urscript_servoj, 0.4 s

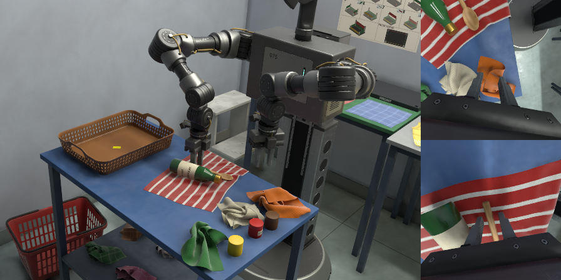R joints 99 16 -125 114 -57 -5 84, 440 -141 18, 0 0 -100, -98 -18 0, 34. L joints 108 19 -109 129 -69 6 78, 400 131 132, 0 0 -100, -86 51 0, 34. Torso joints 705. Base. Camera 1591 918 947, -67 -58 -47, -68 73 7
servoj([1.7315, 0.2708, -2.1773, 1.9948, -0.9919, -0.0795, 1.4744]) # right
rq_move(177) # right
servoj([1.8906, 0.3236, -1.9014, 2.2439, -1.2061, 0.0962, 1.3587]) # left
rq_move(176) # left
set_torso([0.705])
set_base([0.000, 0.000, 0.0000])

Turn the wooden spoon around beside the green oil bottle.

servoj([1.7318, 0.2724, -2.1780, 1.9966, -0.9918, -0.0803, 1.4743]) # right
rq_move(255) # right
set_base([0.000, 0.000, -0.0002])
